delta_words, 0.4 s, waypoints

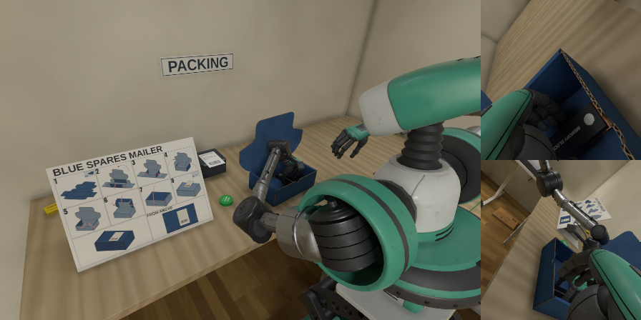R 427 485 851, -29 96 2, -87 -25 -43, 68, tips 15 5 124, 21 88 125, 4 88 125, -12 88 121, -28 90 109. L 230 632 892, -9 99 12, -79 0 -61, 50, tips 15 -14 124, 21 -79 125, 4 -79 125, -12 -80 121, -28 -88 109. Base. Camera 1456, 2 52 85, 100 -3 0

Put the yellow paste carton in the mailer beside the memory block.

R left 1 tipaway 0 open 1t500500500i500500500m500500500r500500500l500500500 L right 1 up 21 near 1 open 1t500501500i500500500m500501500r500500500l500505500 B500500500
